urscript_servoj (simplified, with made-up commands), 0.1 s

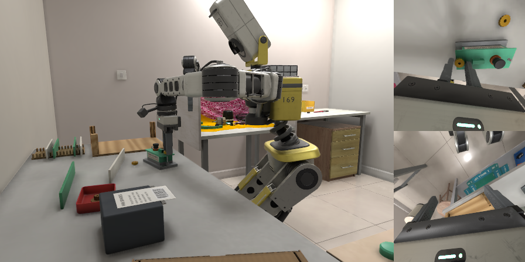R joints 101 52 -76 129 -70 103 -99, 309 -171 915, 0 0 -100, 0 100 0, 110. L joints 95 58 -95 119 -88 88 80, 382 221 806, 0 0 -100, 33 -94 0, 28. Torso joints 258. Base. Camera 284 1124 1022, 0 -99 -17, -100 1 -2
right: servoj([1.7552, 0.9023, -1.3240, 2.2564, -1.2277, 1.7947, -1.7343])
right: rq_move(0)
left: servoj([1.6532, 1.0068, -1.6578, 2.0758, -1.5396, 1.5376, 1.4008])
left: rq_move(190)
set_torso([0.258])
set_base([0.000, 0.000, 0.0000])

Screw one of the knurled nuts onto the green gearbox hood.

left: servoj([1.6434, 0.9993, -1.6464, 2.0708, -1.5411, 1.5420, 1.7963])
set_base([0.000, 0.000, 0.0001])
